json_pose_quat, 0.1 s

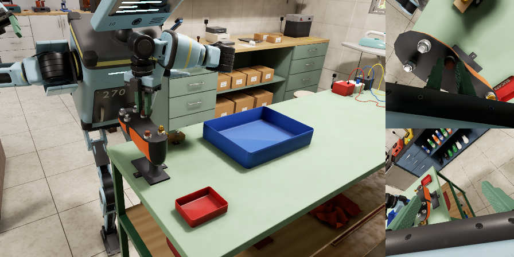R 202 -403 1181, 86 8 -51, -16 -90 -40, 110. L 405 -46 977, 0 0 -100, 87 49 0, 23. Base. Camera 1220 -382 1354, -75 49 -45, 53 85 4
{"right": {"position": [0.202, -0.403, 1.181], "rotation": [0.141, -0.853, 0.171, -0.473], "gripper": 0.110}, "left": {"position": [0.405, -0.046, 0.977], "rotation": [0.001, -0.504, -0.864, 0.001], "gripper": 0.023}, "base": [0.000, 0.000, 0.000]}

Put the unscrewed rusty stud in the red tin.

{"left": {"position": [0.405, -0.045, 0.978], "gripper": 0.000}}
